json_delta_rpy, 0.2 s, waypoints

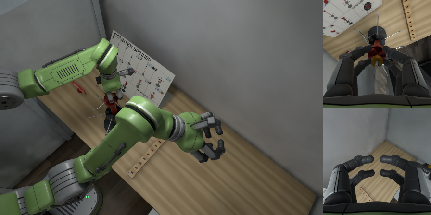R 549 -568 1400, 47 -67 -58, -82 -57 0, 11, tips 19 -14 130, 18 14 130, -18 14 131, -18 -14 131. L 591 -151 1154, 0 0 -100, -60 -80 0, 22, tips 18 19 147, 18 -19 146, -18 -20 147, -18 20 147. Base. Camera 306 -495 1938, 40 17 -90, 54 -84 8

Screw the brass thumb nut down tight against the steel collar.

{"right": {"position": {"x": -0.6, "y": 0.7, "z": 0.5}, "thumb": {"thumb_x": 0.0, "thumb_y": 0.4, "thumb_z": -0.5}, "index": {"index_x": 0.0, "index_y": -0.3, "index_z": -0.1}, "middle": {"middle_x": 0.0, "middle_y": 0.2, "middle_z": 0.1}, "ring": {"ring_x": 0.0, "ring_y": -0.2, "ring_z": 0.1}}, "left": {"position": {"x": -2.5, "y": -1.2, "z": 1.2}, "rotation": {"roll": 0.1, "pitch": 0.1, "yaw": -7.0}, "grip": 0.17, "index": {"index_x": 0.0, "index_y": 0.1, "index_z": 0.0}, "middle": {"middle_x": 0.0, "middle_y": 11.6, "middle_z": -4.1}, "ring": {"ring_x": 0.0, "ring_y": -14.0, "ring_z": -5.0}}, "base": {"forward": -0.2, "left": -0.1, "turn_left": 0.0}}
